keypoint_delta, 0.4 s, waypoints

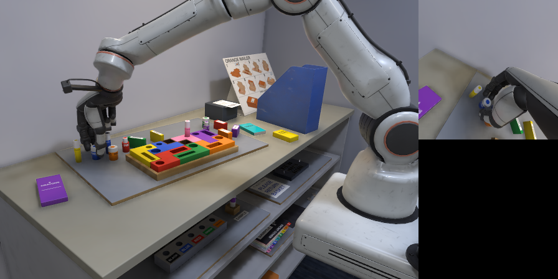R -312 359 840, 0 100 -1, -64 0 77, 36, tips 21 37 177, 34 95 178, 9 95 178, -14 57 94, -31 56 85. Base. Camera 1158, 1 36 93, 100 -3 0

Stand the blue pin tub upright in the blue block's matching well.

R500500500493500508507500491t500505500i500494500m500495500r500500500l500500499 B500500500
